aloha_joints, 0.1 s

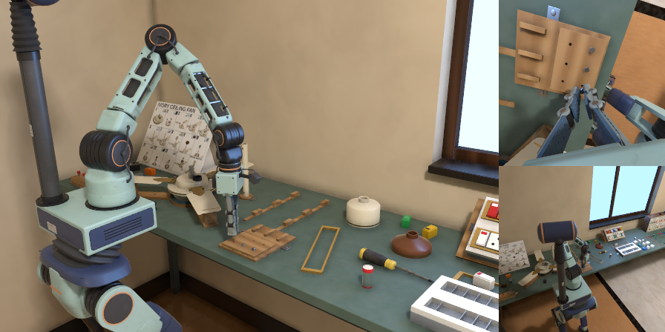R joints -15 41 -68 135 60 45 -37, 276 -228 62, 0 0 -100, -87 -50 0, 10. Torso joints 321. Base. Camera -651 -1167 689, 69 65 -31, 67 -74 -3
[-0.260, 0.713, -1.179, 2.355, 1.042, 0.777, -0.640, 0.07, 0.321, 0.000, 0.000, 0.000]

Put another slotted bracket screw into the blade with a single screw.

[-0.342, 0.707, -1.258, 2.350, 0.985, 0.827, -0.581, 0.05, 0.321, 0.000, 0.000, 0.000]
